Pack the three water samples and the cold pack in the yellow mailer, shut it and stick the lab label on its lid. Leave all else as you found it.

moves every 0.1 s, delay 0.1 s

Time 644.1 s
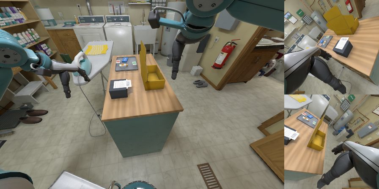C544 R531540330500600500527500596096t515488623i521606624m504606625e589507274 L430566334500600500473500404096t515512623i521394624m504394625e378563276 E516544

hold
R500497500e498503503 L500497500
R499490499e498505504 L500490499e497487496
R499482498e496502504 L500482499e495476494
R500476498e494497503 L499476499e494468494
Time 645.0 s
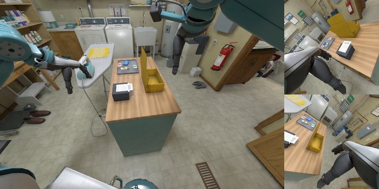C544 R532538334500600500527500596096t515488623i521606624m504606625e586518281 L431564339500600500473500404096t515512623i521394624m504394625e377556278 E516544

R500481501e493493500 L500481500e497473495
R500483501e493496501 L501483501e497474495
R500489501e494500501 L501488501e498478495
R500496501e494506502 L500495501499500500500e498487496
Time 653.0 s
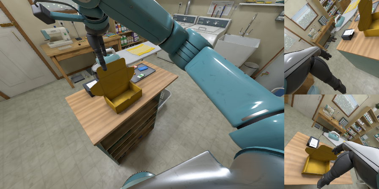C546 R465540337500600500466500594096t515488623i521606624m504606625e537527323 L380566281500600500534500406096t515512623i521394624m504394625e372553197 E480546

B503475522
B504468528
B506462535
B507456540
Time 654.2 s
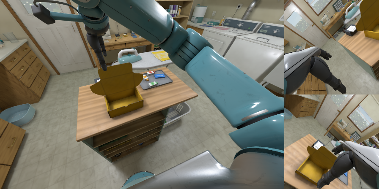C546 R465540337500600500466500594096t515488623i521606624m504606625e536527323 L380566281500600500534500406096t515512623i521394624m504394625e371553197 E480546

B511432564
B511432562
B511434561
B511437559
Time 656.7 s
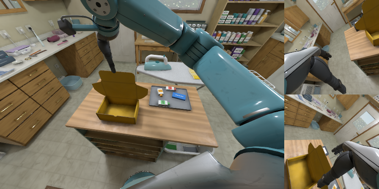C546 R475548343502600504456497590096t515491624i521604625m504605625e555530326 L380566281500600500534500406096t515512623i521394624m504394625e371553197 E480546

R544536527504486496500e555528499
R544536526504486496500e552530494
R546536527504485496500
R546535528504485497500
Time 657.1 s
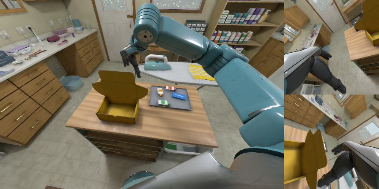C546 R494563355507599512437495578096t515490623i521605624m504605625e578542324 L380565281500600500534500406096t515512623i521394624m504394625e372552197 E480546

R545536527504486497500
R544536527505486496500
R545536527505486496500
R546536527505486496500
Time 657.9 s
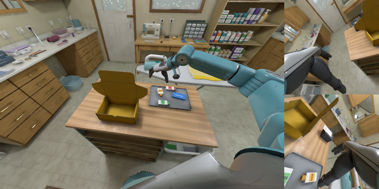C546 R533594379509596528410496543096t515489623i521605624m504605625e605551308 L380565281500600500534500406096t515512623i521394624m504394625e371552197 E480546

R546536527505486496500
R545536527505486496500
R545536528506485496500
R542533526505486496500
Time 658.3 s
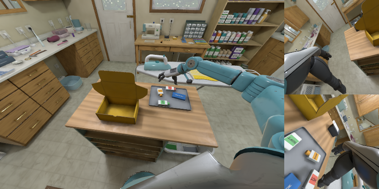C546 R553610391506593536403498523096t515489623i521605624m504605625e604557308 L380566281500600500534500406096t515512623i521394624m504394625e371553197 E480546

R526521516503491497500
R509507505
hold
R501500500
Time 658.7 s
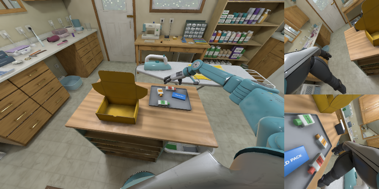C546 R562617397504592540401500512096t515489623i521605624m504605625e600560310 L380566281500600500534500406096t515512623i521394624m504394625e371553197 E480546

hold
hold
hold
hold
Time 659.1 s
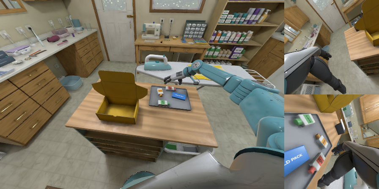C546 R562617397505592540401500512096t515489623i521605624m504605625e600560310 L380566281500600500534500406096t515512623i521394624m504394625e371553197 E480546

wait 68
R500511500
R500523500500501500500
R500528500
R500527500500501500500t500507501i500493501m500497500
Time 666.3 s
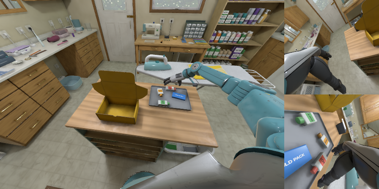C546 R562623397505592540401500513096t515489623i521605624m504605625e597563310 L380566281500600500534500406096t515512623i521394624m504394625e371553197 E480546

R500520500t500509501i500491501m500495500
R500514500m500495500
R500507500t500506500i500494500m500495500
R500504500t500506500i500495500m500495500
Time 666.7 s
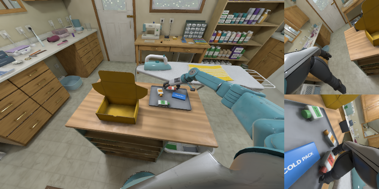C546 R562631397505592540401500514085t515498624i521596625m504600625e595567310 L380566281500600500534500406096t515512623i521394624m504394625e371553197 E480546

Rt500506500i500495500m500495500
R501501500t500501500i500499500m500495500
R500501500m500495500
R500501500m500495500
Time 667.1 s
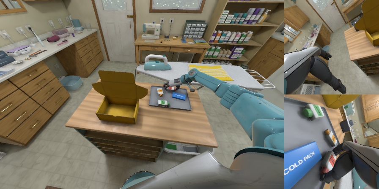C546 R562632397506592540401500514079t515500624i521594625m504595625e595567311 L380566281500600500534500406096t515512623i521394624m504394625e371553197 E480546

Rt500508501i500495501m500499500
R500500500t501518501i500489501m500497500
R500497500t501527499i500484500m500494500
R500493500t501528499i499483500m500492500
R500484500i499482500
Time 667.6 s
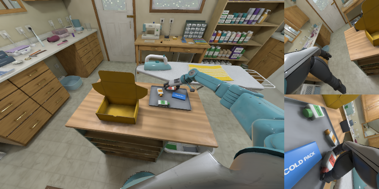C546 R562631397506592540401500514076t515503624i521593625m504594625e595566310 L380566281500600500534500406096t515512623i521394624m504394625e371553197 E480546

R500476500t501526498e511486499
R500470500
R500468500
R500479500
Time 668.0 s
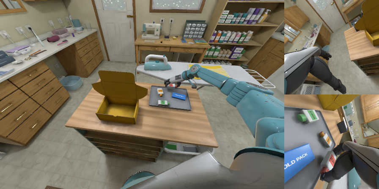C546 R562620397506591540401500514075t515503624i521593625m504594625e600560310 L380566281500600500534500406096t515512623i521394624m504394625e371553197 E480546

hold
R500500500500500500500
hold
R498499497
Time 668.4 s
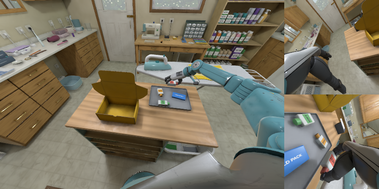C546 R562617397506591540401500514075t515503624i521593625m504594625e600559310 L380566281500600500534500406096t515512623i521394624m504394625e371553197 E480546

R484495481
R469491462
R462488449
R462487444
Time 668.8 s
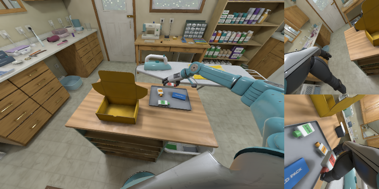C546 R552613383506591540401501514075t515503624i521593625m504594625e609556304 L380566281500600500534500406096t515512623i521394624m504394625e371553197 E480546

R465489442
R468490441
R473491440
R476493440
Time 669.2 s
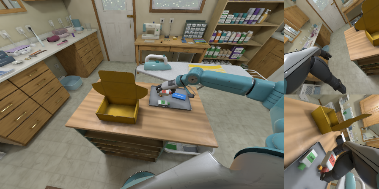C546 R538609358506591541401501514075t515503624i521593625m504594625e616552297 L380566281500600500534500406096t515512623i521394624m504394625e371553197 E480546

R474494447
R469495456e494504506
R460496468
R452496481
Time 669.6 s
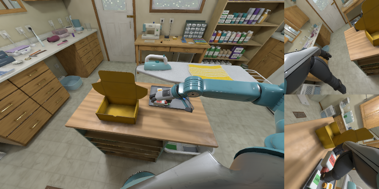C546 R525607339506591541401500514075t515503624i521593625m504594625e614554299 L380566281500600500534500406096t515512623i521394624m504394625e371553197 E480546

R444497494
R438498504
R434498510500499500500
R433498513
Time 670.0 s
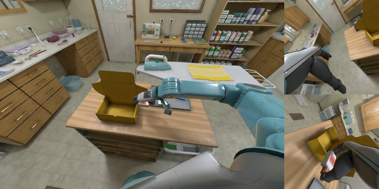C546 R499606340506592540401500514075t515503624i521593625m504594625e592565313 L380566281500600500534500406096t515512623i521394624m504394625e371553197 E480546

R433498514e433509522
R434499513e434504516
R444505511e445504508
R457514509e459506501
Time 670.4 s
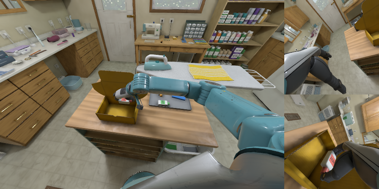C546 R472606345506592540401501514075t515503624i521593625m504594625e564568320 L380566281500600500534500406096t515512623i521394624m504394625e372552197 E480546

R475527506
R490539503
R499546501
R501546501
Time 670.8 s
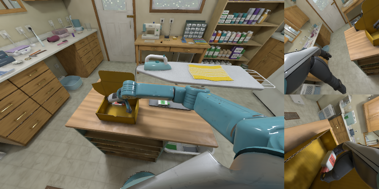C546 R465621347506592540401501514075t515503624i521593625m504594625e557575317 L380566281500600500534500406096t515512623i521394624m504394625e371553197 E480546

R501534501
R501520500t502522500i500485501m500493500
R501508500t501509500i500494500m500497500
R501504500t500499500i500501500m500501500
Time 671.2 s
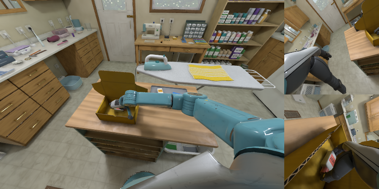C546 R465631347506591540401500513076t515502624i521593625m504594625e557579314 L380566281500600500534500406096t515512623i521394624m504394625e371553197 E480546

hold
R500500500t499499500i500502500m500502500
Rt500499500i500502500m500502500
Rt500496500i500504500m500505500
Rt500493500i500506500m500506500
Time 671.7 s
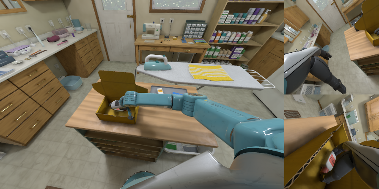C546 R465632347506591540401500513081t515500624i521596625m504596625e557580314 L380566281500600500534500406096t515512623i521394624m504394625e371553197 E480546

Ri500503500m500503500
R500499500t500497500
R500488500
R500474500
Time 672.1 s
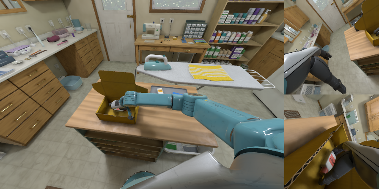C546 R465631347506591540401500513092t515493624i521600625m504600625e557579315 L380566281500600500534500406096t515512623i521394624m504394625e371553197 E480546

R502461500
R505454499t500499500i500501500m500501500e506478513
R518460497498500500500t500496499i500504500m500505500
R534474495496500500500
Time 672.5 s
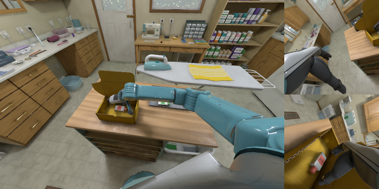C546 R467614346505591540401500513093t515493624i521601625m504601625e561571319 L380566281500600500534500406096t515512623i521394624m504394625e371553197 E480546

R550487493494500500500i500503500
R560495491493499500500
R565499489492499501500
R566499489492499501500
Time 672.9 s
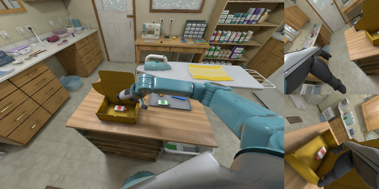C546 R488608343504594532401500512096t515489623i521603625m504605625e585567315 L380566281500600500534500406096t515512623i521394624m504394625e371553197 E480546

R568499490492499500500
R569501492492499500500
R565503500492500500500
R557506509492500501500
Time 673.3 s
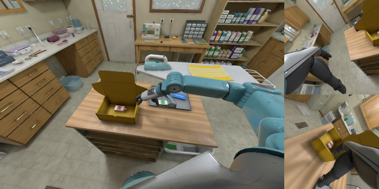C546 R517608338503597522401500511096t515489623i521603625m504605625e610557303 L380566281500600500534500406096t515512623i521394624m504394625e371553197 E480546

R546510523492499501500
R536514536491499500500
R531517543489499500500
R528517544488499501500e481509517
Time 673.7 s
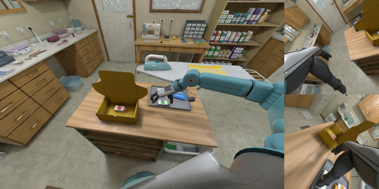C546 R536613349501600510400500510096t515489623i521603625m504605625e612555300 L380566281500600500534500406096t515512623i521394624m504394625e371553197 E480546

R518512529492499501500
R507505512
hold
hold
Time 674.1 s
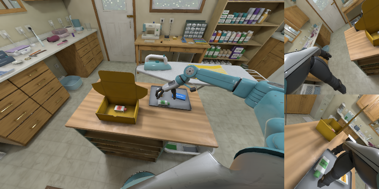C546 R542617359500600500400500508096t515489623i521603625m504605625e608557304 L380566281500600500534500406096t515512623i521394624m504394625e371553197 E480546

R500512500
R500523501
R500528502500501500500
R500527502t500507501i500499500m500498500
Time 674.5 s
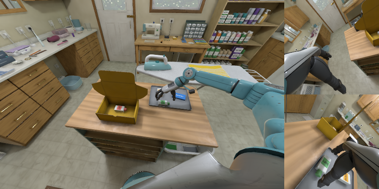C546 R542623359500600500400500509096t515489623i521603625m504605625e607560304 L380566281500600500534500406096t515512623i521394624m504394625e371553197 E480546

R500521501t500509501i500497500m500495500
R500513500t500508501i500497500
R500507500t500506500i500505499m500495500
R500504500t500503500m500495500
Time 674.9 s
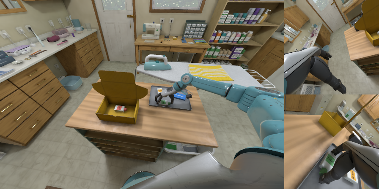C546 R542631359500600500400500509086t515497624i521596627m504601625e605563304 L380566281500600500534500406096t515512623i521394624m504394625e371553197 E480546

R500503500t500501500m500495500
Rt500499500m500495500
Rm500495500
Rm500495500
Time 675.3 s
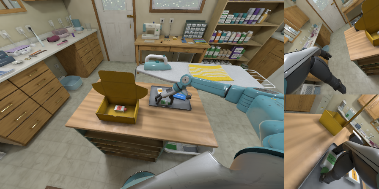C546 R542632359500600500400500510085t515498624i521602626m504595625e605564304 L380566281500600500534500406096t515512623i521394624m504394625e371553197 E480546

Rm500495500
Rt500503501m500500499
R500497500t500512501i500496501m500498500
R500492500t501522501i500490503m500495500
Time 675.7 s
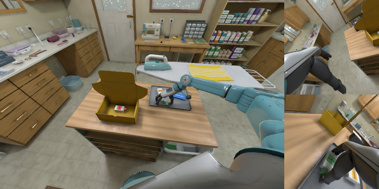C546 R542632359500600500400500510084t515498624i521602626m504592625e605564304 L380566281500600500534500406096t515512623i521394624m504394625e371553197 E480546

R500484500t501526500i499486503m500491500
R500476500m500489499
R500470500t500523499
R500469500i500490502
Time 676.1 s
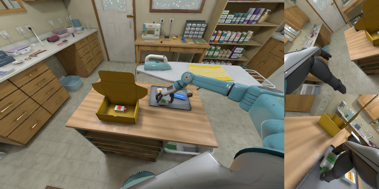C546 R542624359500600500400500510078t516502625i521597627m504593625e607560304 L380566281500600500534500406096t515512623i521394624m504394625e371553197 E480546

R500479500
Rt500524499
hold
hold
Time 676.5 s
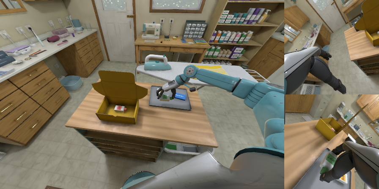C546 R542617359500600500400500510078t515502625i521597627m504592625e608558304 L380566281500600500534500406096t515512623i521394624m504394625e371553197 E480546

R486490477
R472481453e515486490
R465478446
R461480453
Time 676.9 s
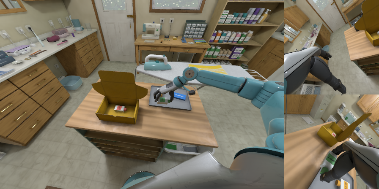C546 R532611344500600501400500510078t515502625i521597627m504592625e612554301 L380566281500600500534500406096t515512623i521394624m504394625e371553197 E480546

R456484464
R450488473499501500500
R443491484
R437494493
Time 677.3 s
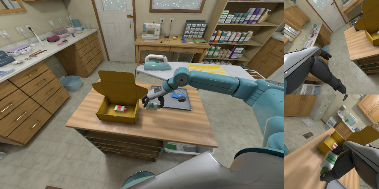C546 R511605332501600500401501510078t515502625i521597627m504592625e602558309 L380566281500600500534500406096t515512623i521394624m504394625e371553197 E480546

R433497501500501501500e443512530
R431498504500502501500
R431498505
R433500505500501500500
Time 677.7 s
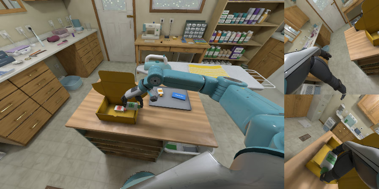C546 R482605333500600499401500512078t515502625i521597627m504592625e576563320 L380566281500600500534500406096t515512623i521394624m504394625e371553197 E480546

R444507504501501500500
R458516503501501501500
R477530503
R492542502
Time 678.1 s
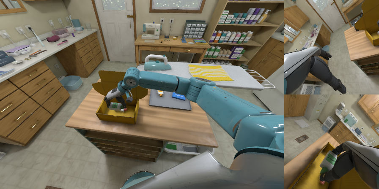C546 R463611335500600499401501513078t515502625i521597627m504592625e558567321 L380566281500600500534500406096t515512623i521394624m504394625e372553197 E480546

R500548501e499519492
R501545500
R501531501
R501517500t501518500i499493501m501492500
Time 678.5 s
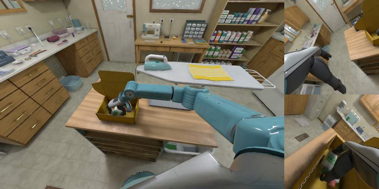C546 R463629335500600500401500513078t515502625i521597627m504592625e557574318 L380566281500600500534500406096t515512623i521394624m504394625e371553197 E480546

R501508500t500506500i500498500m500497500
R500503500t500499500i500501500m500501500
Rm500502500
Rt500500501i500502500m500503500
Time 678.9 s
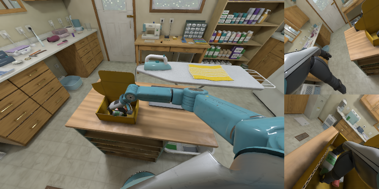C546 R463631335500600500401500513082t515498624i521597627m504593625e556575317 L380566281500600500534500406096t515512623i521394624m504394625e371553197 E480546

Rt500500501m500503500
hold
Rt500499500i500501500m500502500
Rt500497499i500503499m500505500
R500497500t500496499i500503499m500504500
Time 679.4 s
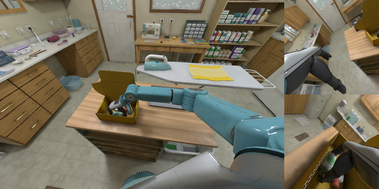C546 R463631335500600500401500514085t515498625i521599626m504596625e556575317 L380566281500600500534500406096t515512623i521394624m504394625e371553197 E480546

R500484500
R501469500t501498500i500502499
R503457500i500502499
R509453499500501499500t501503500i500503499m500497500
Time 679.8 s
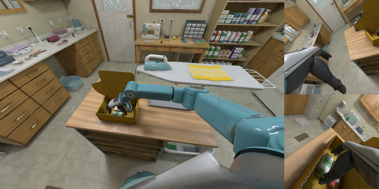C546 R463622335500600500401500514089t515494624i521598627m504600625e558570320 L380566281500600500534500406096t515512623i521394624m504394625e371553197 E480546

R526464495500505499500t500505500i500499499m500495500
R544480492500510499500i500496498m500495500
R559492490500512499500t500504500m500495500e558493492
R566497490500513499500t500504500i500497498m500496500
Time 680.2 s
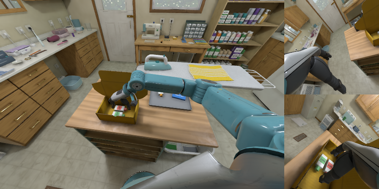C546 R477608332501600501403501523080t515499624i521593627m504595625e575565319 L380566281500600500534500406096t515512623i521394624m504394625e372553197 E480546

R567499491500514499500t500505500i500506499
R566500494500514499500t500513500i500500501m500495500
R565502502500516498500t500501500i500498500m500499500
R562504510500520498500t500497500
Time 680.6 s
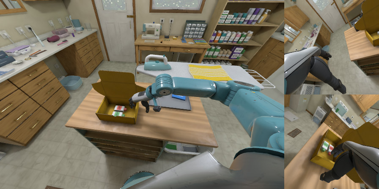C546 R505608329502600502410501543070t515507625i521594626m504590625e601561308 L380566281500600500534500406096t515512623i521394624m504394625e371553197 E480546

R559505521500527498500m500502500
R556507529501533497500
R553508538501536497500t500499500
R552509543501536497500
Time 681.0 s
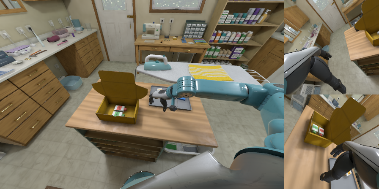C546 R530610339505600501435503576074t515502625i521591626m504591625e614555298 L380566281500600500534500406096t515512623i521394624m504394625e371553197 E480546

R551509546502536497500e504495497
R551509546502536497500
R551508546502536496500
R551509546502537496500
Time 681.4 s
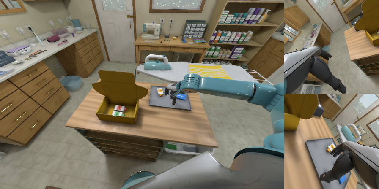C546 R553614358509600499484503599074t515502625i521591626m504591625e615554298 L380566281500600500534500406096t515512623i521394624m504394625e371553197 E480546

R551510546502537497500
R548509543502534497500
R529505527501521498500
R510502509
